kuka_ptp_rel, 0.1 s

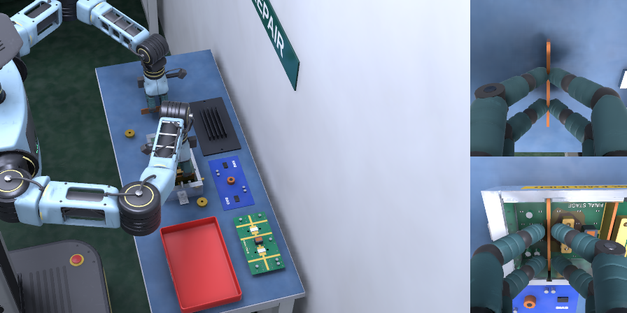R joints 89 26 -93 95 88 -86 -22, 466 -59 851, 0 0 -100, -1 100 0, 5, tips 18 -11 131, 19 10 131, -19 11 131, -19 -11 131. L joints 85 52 -91 107 -95 86 -35, 462 207 835, 0 0 -100, 1 -100 0, 0, tips 19 6 130, 19 -7 131, -19 -7 130, -19 6 130. Torso joints 611. Base. Camera 254 -1244 2349, 19 61 -77, 96 -26 3

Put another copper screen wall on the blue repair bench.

R: PTP_REL {A1 -0.49, A2 -0.08, A3 -0.31, A4 -0.14, A5 -0.47, A6 0.48, A7 -0.01}
R: GRIP(5.4)
L: PTP_REL {A1 -0.30, A2 -0.12, A3 -0.16, A4 -0.15, A5 -0.29, A6 -0.34, A7 0.01}
